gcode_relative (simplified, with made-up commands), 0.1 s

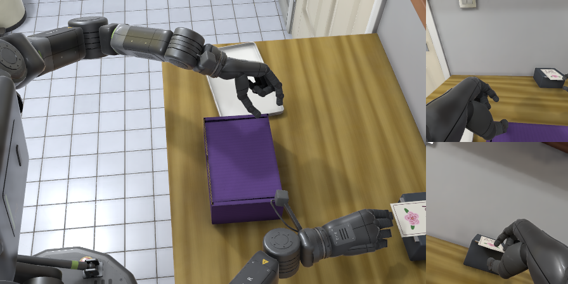R 777 -63 84, 76 30 -58, 64 -13 76, 14, tips 15 26 124, 15 67 126, 6 43 75, -10 40 66, -21 39 59. L 597 217 134, 38 -53 -76, -91 -34 -23, 25, tips 15 -19 124, 15 -75 125, 6 -44 74, -10 -40 66, -21 -39 59. Base. Camera 393 -523 1013, 7 60 -80, 99 -11 0

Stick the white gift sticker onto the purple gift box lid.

T1 G91 G1 X0.6 Y-0.3 Z-0.6 A0.0 B0.0 C0.0 S13.7
T2 G91 G1 X0.6 Y-0.3 Z-0.3 A0.0 B0.0 C0.0 S24.5
M100 (base) 0.5 -0.3 0.0
